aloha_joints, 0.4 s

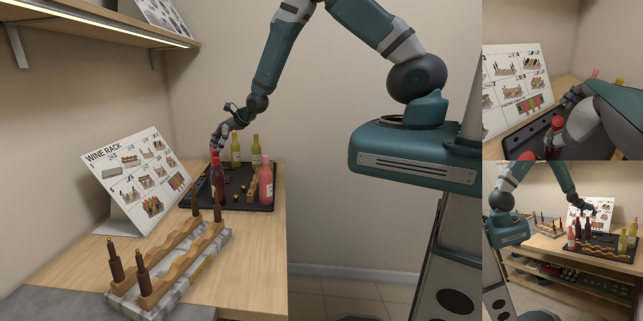R joints -7 38 117 -23 47, 638 107 208, 26 48 -84, 88 -48 0, 63, tips 15 8 125, 21 86 125, 4 85 125. Torso joints 772. Base. Camera -11 713 462, 62 -71 -34, -77 -64 -4
[-0.124, 0.663, 2.042, -0.399, 0.825, 0.66, 0.015, 0.008, 0.125, 0.021, 0.086, 0.125, 0.004, 0.085, 0.125, 0.772, 0.000, 0.000, 0.000]

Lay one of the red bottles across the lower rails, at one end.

[-0.125, 0.850, 1.986, -0.530, 0.825, 0.65, 0.015, 0.008, 0.124, 0.021, 0.086, 0.125, 0.004, 0.085, 0.125, 0.772, 0.000, 0.000, 0.000]
